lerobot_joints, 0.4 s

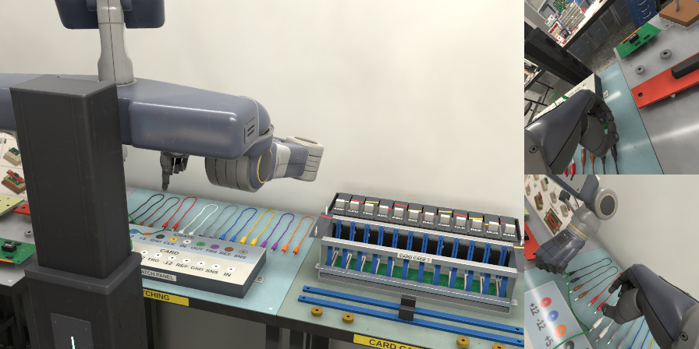R joints 6 73 -82 95 45 -72 64, 440 138 157, -8 16 -98, 88 47 0, 12, tips 15 28 124, 15 66 125, 6 44 75, -10 40 66, -22 39 60. L joints 48 81 -110 66 108 -100 -153, 412 321 39, 1 -2 -100, 99 16 1, 0, tips 17 -38 106, 19 -52 108, 6 -44 67, -10 -42 60, -21 -41 54. Torso joints 559. Base. Camera -829 -551 787, 88 28 -39, 31 -95 1
{"right_j1.pos": 5.5, "right_j2.pos": 72.5, "right_j3.pos": -82.2, "right_j4.pos": 94.9, "right_j5.pos": 45.1, "right_j6.pos": -72.1, "right_j7.pos": 64.4, "right_grip.pos": 13, "right_thumb_x.pos": 15.2, "right_thumb_y.pos": 27.7, "right_thumb_z.pos": 124.5, "right_index_x.pos": 14.9, "right_index_y.pos": 66.3, "right_index_z.pos": 125.3, "right_middle_x.pos": 6.2, "right_middle_y.pos": 43.6, "right_middle_z.pos": 74.5, "right_ring_x.pos": -10.3, "right_ring_y.pos": 40.4, "right_ring_z.pos": 66.2, "right_little_x.pos": -21.7, "right_little_y.pos": 38.8, "right_little_z.pos": 59.5, "left_j1.pos": 47.5, "left_j2.pos": 81.2, "left_j3.pos": -110.1, "left_j4.pos": 66.1, "left_j5.pos": 108.0, "left_j6.pos": -100.0, "left_j7.pos": -152.9, "left_grip.pos": 0, "left_thumb_x.pos": 17.5, "left_thumb_y.pos": -38.5, "left_thumb_z.pos": 105.9, "left_index_x.pos": 19.2, "left_index_y.pos": -52.3, "left_index_z.pos": 107.8, "left_middle_x.pos": 6.5, "left_middle_y.pos": -44.1, "left_middle_z.pos": 67.1, "left_ring_x.pos": -9.9, "left_ring_y.pos": -41.7, "left_ring_z.pos": 59.7, "left_little_x.pos": -21.2, "left_little_y.pos": -40.7, "left_little_z.pos": 54.1, "t1.pos": 559.2, "forward.pos": 0.0, "left.pos": 0.0, "turn_left.pos": 0.0}

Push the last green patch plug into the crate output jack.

{"right_j1.pos": 5.5, "right_j2.pos": 72.6, "right_j3.pos": -82.1, "right_j4.pos": 94.8, "right_j5.pos": 45.1, "right_j6.pos": -72.2, "right_j7.pos": 64.3, "right_grip.pos": 13, "right_thumb_x.pos": 15.1, "right_thumb_y.pos": 27.7, "right_thumb_z.pos": 124.3, "right_index_x.pos": 14.8, "right_index_y.pos": 66.6, "right_index_z.pos": 125.6, "right_middle_x.pos": 5.7, "right_middle_y.pos": 43.7, "right_middle_z.pos": 73.8, "right_ring_x.pos": -10.4, "right_ring_y.pos": 40.7, "right_ring_z.pos": 65.7, "right_little_x.pos": -21.1, "right_little_y.pos": 39.0, "right_little_z.pos": 59.3, "left_j1.pos": 52.8, "left_j2.pos": 81.6, "left_j3.pos": -102.9, "left_j4.pos": 64.9, "left_j5.pos": 116.3, "left_j6.pos": -100.5, "left_j7.pos": -154.3, "left_grip.pos": 0, "left_thumb_x.pos": 18.4, "left_thumb_y.pos": -45.5, "left_thumb_z.pos": 102.9, "left_index_x.pos": 21.0, "left_index_y.pos": -45.3, "left_index_z.pos": 102.8, "left_middle_x.pos": 6.5, "left_middle_y.pos": -45.1, "left_middle_z.pos": 64.6, "left_ring_x.pos": -9.9, "left_ring_y.pos": -42.7, "left_ring_z.pos": 57.7, "left_little_x.pos": -21.2, "left_little_y.pos": -41.7, "left_little_z.pos": 52.0, "t1.pos": 558.3, "forward.pos": 0.0, "left.pos": 0.0, "turn_left.pos": 0.0}
